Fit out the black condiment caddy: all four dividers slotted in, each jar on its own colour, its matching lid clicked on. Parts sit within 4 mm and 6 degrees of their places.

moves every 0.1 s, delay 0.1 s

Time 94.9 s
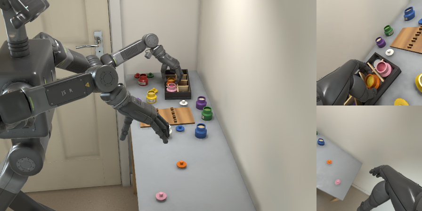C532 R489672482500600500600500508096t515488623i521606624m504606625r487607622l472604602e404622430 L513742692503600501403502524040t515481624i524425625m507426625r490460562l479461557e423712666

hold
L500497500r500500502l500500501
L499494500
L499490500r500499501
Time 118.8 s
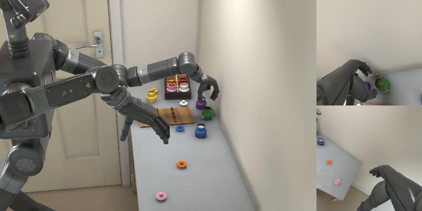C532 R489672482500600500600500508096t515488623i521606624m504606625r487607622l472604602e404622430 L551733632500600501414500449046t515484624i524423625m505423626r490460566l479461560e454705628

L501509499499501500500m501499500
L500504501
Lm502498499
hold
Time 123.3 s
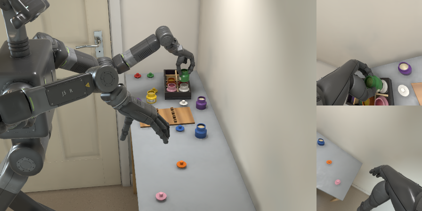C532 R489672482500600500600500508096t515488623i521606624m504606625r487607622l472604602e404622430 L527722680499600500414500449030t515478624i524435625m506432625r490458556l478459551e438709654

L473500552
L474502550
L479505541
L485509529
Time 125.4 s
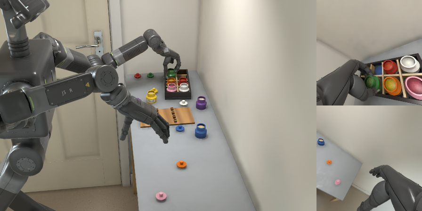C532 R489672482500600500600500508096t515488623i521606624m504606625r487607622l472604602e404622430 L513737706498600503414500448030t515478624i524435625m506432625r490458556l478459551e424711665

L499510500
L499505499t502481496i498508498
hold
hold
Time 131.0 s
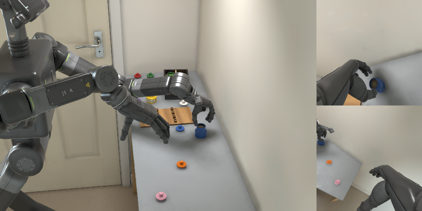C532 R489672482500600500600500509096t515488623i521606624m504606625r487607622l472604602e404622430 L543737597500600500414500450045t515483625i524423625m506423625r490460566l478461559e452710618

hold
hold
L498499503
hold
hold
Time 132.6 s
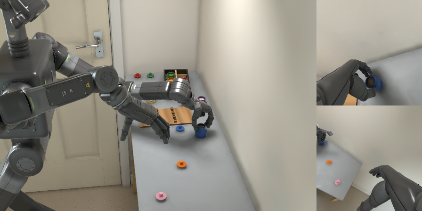C532 R489672482500600500600500508096t515488623i521606624m504606625r487607622l472604602e404622430 L542744598500600499414500450038t515479625i524426625m506426625r490460566l478461559e450712618

Lt500495500i500505500m500505500
L499499501t500500499i500505500m500499500
Lt500496499i500502500m500501500
Lt501488497i499504499m500505498r500500498l501500498
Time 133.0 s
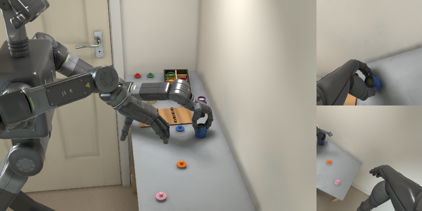C532 R489672482500600500600500508096t515488623i521606624m504606625r487607622l472604602e404622430 L542745598500600499414500450034t515478625i524431626m506428625r490460566l478461559e450712618

Lt501484497i499505499m500507498r500500497
Lt501488498i499504499m500505499l501499497
Lt501487497i499506498m500506498r500500497
Lr500500497l501500498
L499496501l500500498
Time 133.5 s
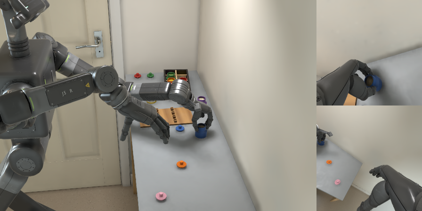C532 R489672482500600500600500508096t515488623i521606624m504606625r487607622l472604602e404622430 L542745598500600499414500450031t515476624i524430625m506429625r490460562l479460556e450713618

L499492501r500499497l500500498
L500486501
L500480501r500499497l500499498
L499470500t501487497m500507498l500499498
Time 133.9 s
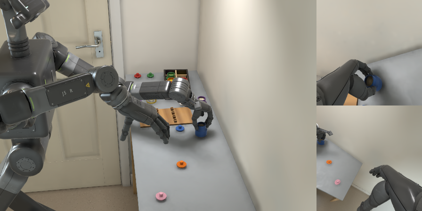C532 R489672482500600500600500508096t515488623i521606624m504606625r487607622l472604602e404622430 L542743598500600500414500449031t515476624i524430625m506429625r490459559l479460554e450712618

L498463502t501485497i499507499r500499498l500499498
L498458513t501483495i499508498m500508497
L496461528t501482495m500509497r500499499l500499499
L494472544i499509498r500499499e500494529
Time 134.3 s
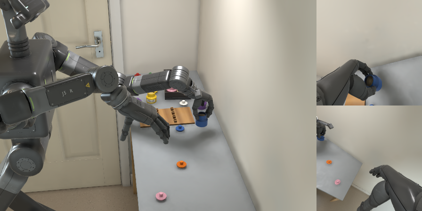C532 R489672482500600500600500508096t515488623i521606624m504606625r487607622l472604602e404622430 L542729599500600500414500450031t515475624i524430625m506429625r490458557l478459552e453708620

L492487554e494497539
L491496560e489500542
L492498560500499500500e487501538
L492500558
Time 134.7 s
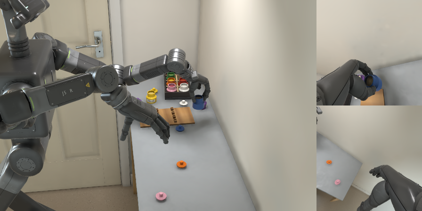C532 R489672482500600500600500509096t515488623i521606624m504606625r487607622l472604602e404622430 L539722620500600500414500449030t515475624i524431625m507429625r490457556l478458551e451706634

L492499559
L491498559
L491499560
L492499559
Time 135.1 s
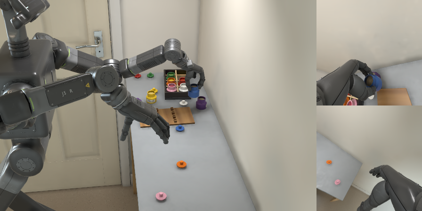C532 R489672482500600500600500508096t515488623i521606624m504606625r487607622l472604602e404622430 L536722644500600500414500449030t515475624i524431625m507429625r490457556l478458551e445707647

L492499559
L492499559500499500500
L492499558
L492499559
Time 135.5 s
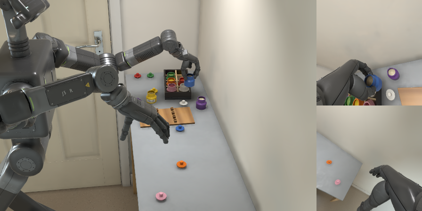C532 R489672482500600500600500508096t515488623i521606624m504606625r487607622l472604602e404622430 L533722668500600499414499449030t515475624i524431625m507429625r490457556l478458551e439704657

L492499558
L492499558
L492501556
L493505545
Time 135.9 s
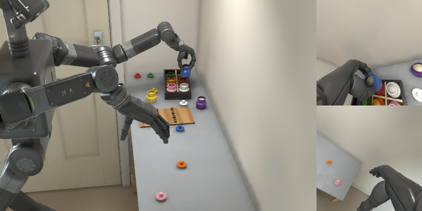C532 R489672482500600500600500508096t515488623i521606624m504606625r487607622l472604602e404622430 L529722692500600499414499448030t515475624i524431625m507429625r490457556l478458551e436699665

L495509532
L497510518
L499509506
L500505500
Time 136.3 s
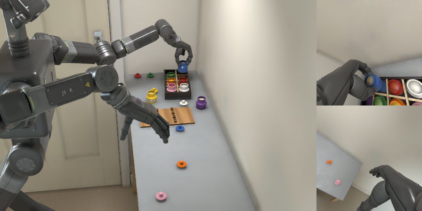C532 R489672483500600500600500508096t515488623i521606624m504606625r487607622l472604602e404622430 L527726707500600499414499448030t515475624i524431625m507429625r490457556l478458551e436695668

hold
L499499499
hold
hold
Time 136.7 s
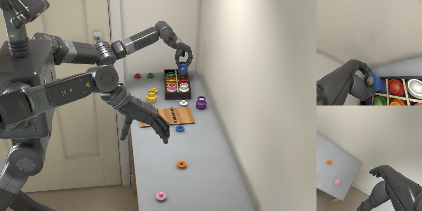C532 R489672482500600500600500508096t515488623i521606624m504606625r487607622l472604602e404622430 L527727707500600499414500448030t515475624i524431625m507429625r490457556l478458551e435696667

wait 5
L500498498
hold
hold
hold
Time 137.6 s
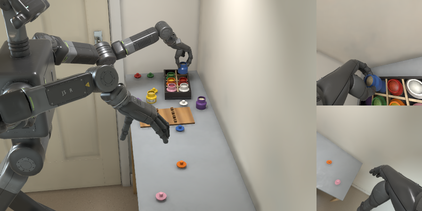C532 R489672482500600500600500508096t515488623i521606624m504606625r487607622l472604602e404622430 L527727707500600499415500448030t515475624i524431625m507429625r490457556l478458551e435696667

L499506498
L499513498501500500500
L499517498t502483496m499509497
L499516499501500500500
L499515499
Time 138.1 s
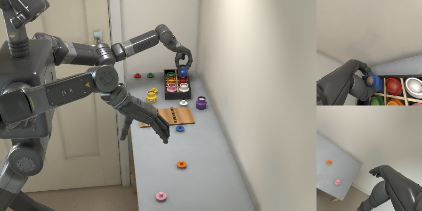C532 R489672482500600500600500508096t515488623i521606624m504606625r487607622l472604602e404622430 L527732706500600500414500448030t515475624i524431625m506429625r490457556l478458551e435698667

L498514499
L499512500
L499512500
L500510500
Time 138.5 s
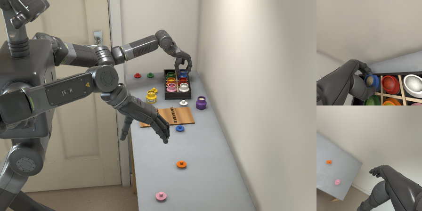C532 R489672482500600500600500508096t515488623i521606624m504606625r487607622l472604602e404622430 L527738706500600501415500448030t516475624i524431625m506429625r490457556l478458551e434701666

L500507499
L499503499
hold
hold
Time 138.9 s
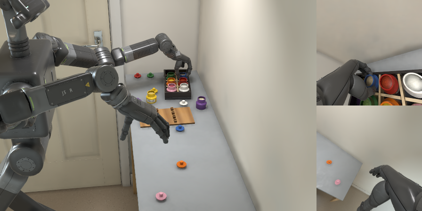C532 R489672482500600500600500508096t515488623i521606624m504606625r487607622l472604602e404622430 L527742706500600501415500448030t516475624i524431625m506429625r490457556l478458551e434701665

hold
Lt500491498i499504499m500505499
Lt501500500i500500501m500501500
Lt500501500i500499500m500499500
Lt500501500i500499500m500498500
L500499500t500502500i500498500m500498500
Lt500503500i500497500m500498500
Lm500498500
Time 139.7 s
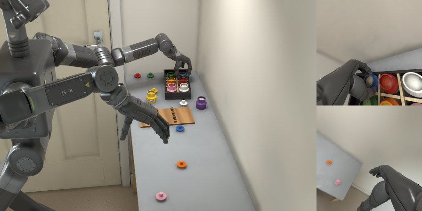C532 R489672482500600500600500508096t515488623i521606624m504606625r487607622l472604602e404622430 L527742706500600501414500448036t516478624i524428626m506426625r490457556l478458551e434702665

Lt500503500m500499500r500502502l500501501
Li500499500r500502506l501502505
Lr500500505l500501503
Lm501500500r500500503l501501505
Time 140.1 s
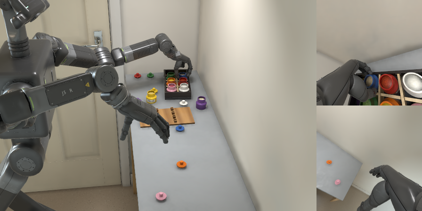C532 R489672482500600500600500508096t515488623i521606624m504606625r487607622l472604602e404622430 L527742706500600501414500448040t515481624i524426626m506425625r490459560l478460554e434701665

L499498500r500500502l501501504
Lr500500502
L499498500r500500502l500500502
L499497499r500500502l500500501
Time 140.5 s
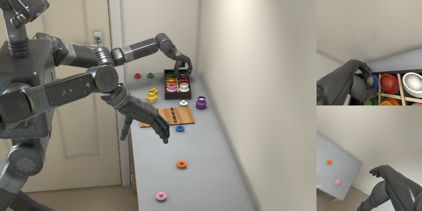C532 R489672482500600500600500508096t515488623i521606624m504606625r487607622l472604602e404622430 L527742706500600501414500448041t515481624i524426626m507425625r490459563l479461558e434701665

L499494499r500500502
L499490500
L500486500r500501501l500500501
L502481495t500503500i500497500m500498500r500501501e500493504
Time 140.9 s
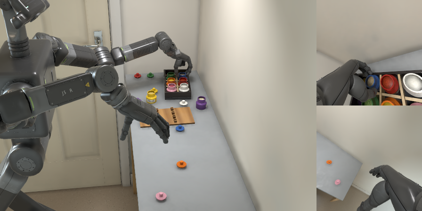C532 R489672482500600500600500508096t515488623i521606624m504606625r487607622l472604602e404622430 L527739706500600501415500448041t515481624i524426626m507425625r490459565l479461559e433701666

L505477486e502494501
L509479473t500502500
L515486457
L518493448
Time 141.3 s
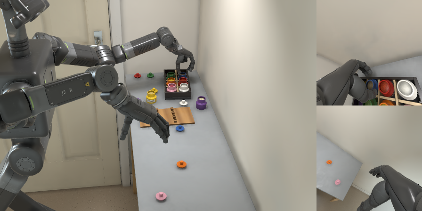C532 R489672483500600500600500508096t515488623i521606624m504606625r487607622l472604602e404622430 L530731699500600501415500448046t515484624i524423626m507423625r490460566l479461560e435699666

L520497445
L520498446
L519499446499501500500
L519500446
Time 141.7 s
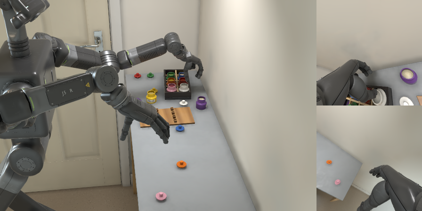C532 R489672482500600500600500508096t515488623i521606624m504606625r487607622l472604602e404622430 L538730676500600501414500448046t515484624i524423626m507423625r490460566l479461560e441702657

L519503447
L516507455
L511512467
L506514481
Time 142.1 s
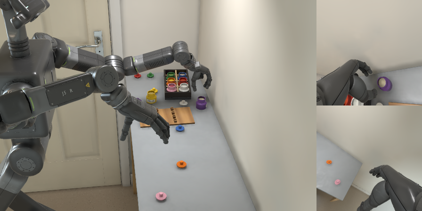C532 R489672482500600500600500508096t515488623i521606624m504606625r487607622l472604602e404622430 L546732656500600500414500449046t515484624i524423626m507423625r490460566l479461560e448703647

L502514493
L500509500
hold
hold
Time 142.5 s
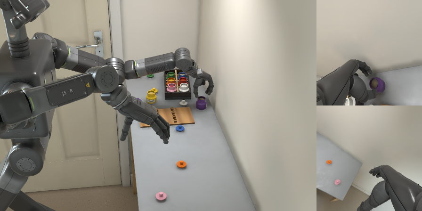C532 R489672482500600500600500508096t515488623i521606624m504606625r487607622l472604602e404622430 L548737653500600500414500449046t515484624i524423626m507423625r490460566l479461560e449704643

hold
L499499500
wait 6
L499499501
hold
hold
L498504502500501499500
L498510503
L498515503500501500500
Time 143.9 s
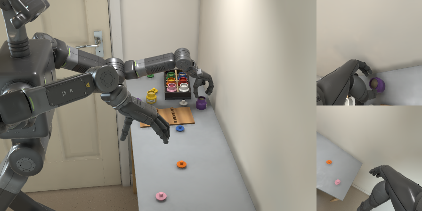C532 R489672482500600500600500508096t515488623i521606624m504606625r487607622l472604602e404622430 L548738653500600500414500449046t515484624i524423626m507423625r490460566l479461560e448704643

L499515502t500497500i499503500m500503500
L499512500t500494500i499506500m500505500
L499508500m500505500
L499504500t500496500i500506500m500505500
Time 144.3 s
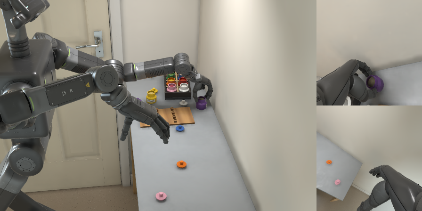C532 R489672482500600500600500508096t515488623i521606624m504606625r487607622l472604602e404622430 L547744653500600500413500450040t515481624i523426626m507426625r490460566l479461560e447706643

Lt500496500i500506500m500505500
Lt500501500i500501500m500505500
Lt500496499i500502499m500501499l500500499
Lt501488497i500505498m500503498r500499498l500500498
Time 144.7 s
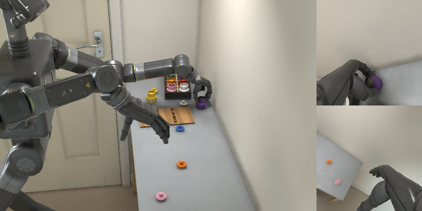C532 R489672482500600500600500508096t515488623i521606624m504606625r487607622l472604602e404622430 L547745653500600500413500450034t515480625i524431626m507431626r490460566l479461560e447707643

Lt501480496i499508498m499506498r500500497l501500497
Lt501481496i499509498m499508498
Lm500509497r500500497l501499497
L499499501i499510498r500500497
L499496501m500509497r500500497l500500498
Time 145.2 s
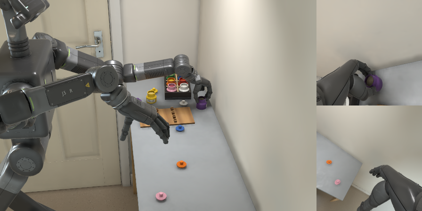C532 R489672482500600500600500508096t515488623i521606624m504606625r487607622l472604602e404622430 L547745653500600500413500450031t515476624i524431625m506430625r490460562l479460556e447707643

L499492501r500500497l500500498
L500486501
L499481500r500499497l500499498
L499472500
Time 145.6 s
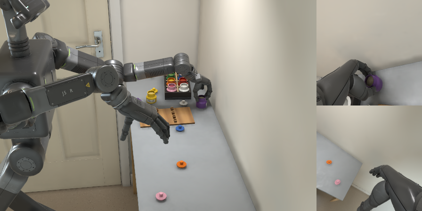C532 R489672482500600500600500508096t515488623i521606624m504606625r487607622l472604602e404622430 L547743654500600500413500450030t515476624i524431625m506430625r491460559l479460554e447706643

L498465502
L495460509r499499499l500499498e503486512
L490461519
L483471533
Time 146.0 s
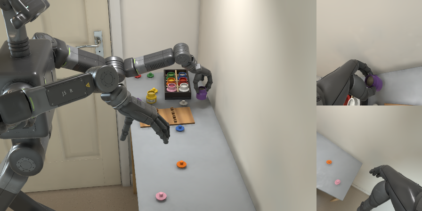C532 R489672482500600500600500508096t515488623i521606624m504606625r487607622l472604602e404622430 L546730654500600500413500450030t515476624i524431625m506430625r490459557l479459552e449702645

L478485543t502482495r500498499
L475494549500499500500
L475497550
L475499549
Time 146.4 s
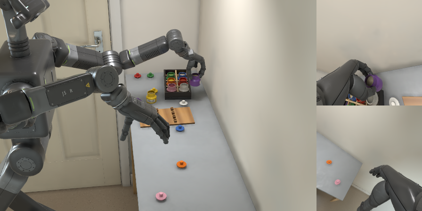C532 R489672482500600500600500508096t515488623i521606624m504606625r487607622l472604602e404622430 L538722670500600500414500450030t515476624i524431625m506430625r490457556l478458551e443701656

L475499549
L475499548
L475499548500499500500
L475499548
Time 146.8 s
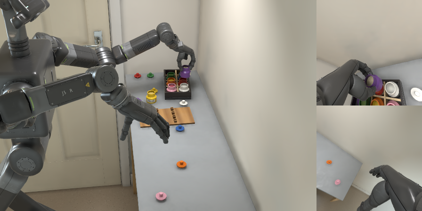C532 R489672482500600500600500508096t515488623i521606624m504606625r487607622l472604602e404622430 L528722690501600500414501449030t515476624i524431625m506430625r490457556l478458550e434701665

L475499549
L476500547
L477503544500499500500
L482505535
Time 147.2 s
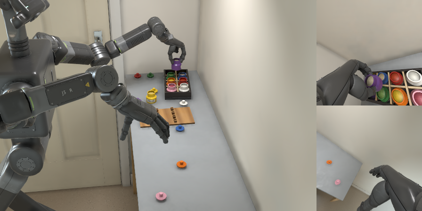C532 R489672482500600500600500508096t515488623i521606624m504606625r487607622l472604602e404622430 L518723710500600500414500449030t515476624i524431625m506430625r490457556l478458550e427698673

L487509524
L494510511
L498508503
L500504499
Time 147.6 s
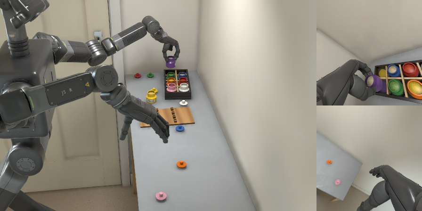C532 R489672483500600500600500508096t515488623i521606624m504606625r487607622l472604602e404622430 L512726721501600500415500448030t515476624i524431625m506430625r490457556l478458550e424697675

hold
L500499499
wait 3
L500498499
hold
hold
L500499499
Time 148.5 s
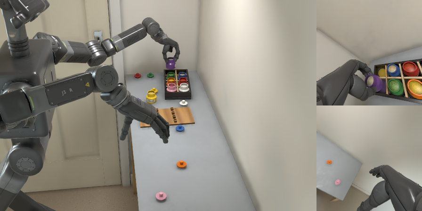C532 R489672483500600500600500508096t515488623i521606624m504606625r487607622l472604602e404622430 L512728721500600500415500448030t515476624i524431625m506430625r490457556l478458550e423698675

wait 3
L499507499i498511497
L499516499
L499521499
L499519500
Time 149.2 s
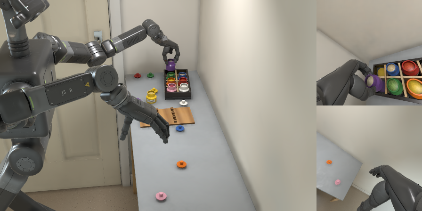C532 R489672482500600500600500508096t515488623i521606624m504606625r487607622l472604602e404622430 L512731721500600500415500448030t515476624i524431625m506431625r490457556l478458550e423699675

L500516500
L500515499
L499513499
L499510500
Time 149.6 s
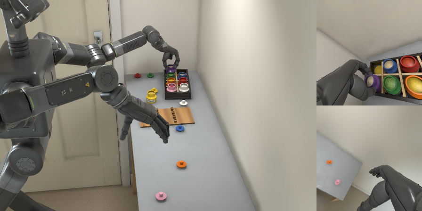C532 R489672483500600500600500508096t515488623i521606624m504606625r487607622l472604602e404622430 L512739721500600500415500448030t515476624i524431625m506431625r490457556l478458550e423701673

L499505500
L500501499
L500499499
hold
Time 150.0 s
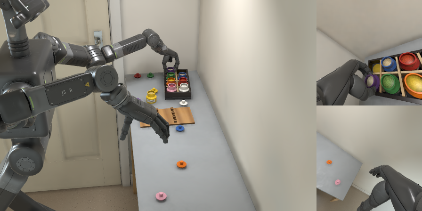C532 R489672483500600500600500508096t515488623i521606624m504606625r487607622l472604602e404622430 L512742721501600500415500448030t515476624i524431625m506431625r490457556l478458550e422702673

Lt502487497i499508498m500506498
Lt501495499i500503499m500502499
Lt500501500i500499500m500499500
Li500499500
Lt500501500i500498500m500498500
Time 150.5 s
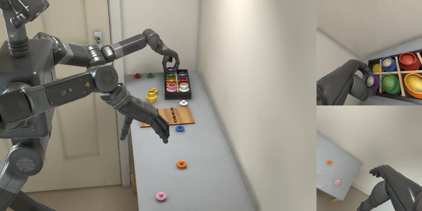C532 R489672483500600500600500508096t515488623i521606624m504606625r487607622l472604602e404622430 L512742721501600500415500448033t516478624i524430625m506430625r490457556l478458550e422702673

Lt500502500i500498500m500497500
Lt500503500i500497500m500497500
Li500497500r500501501l500500501
Lt500501500r500502504l500502504
Lm500499500l501503504
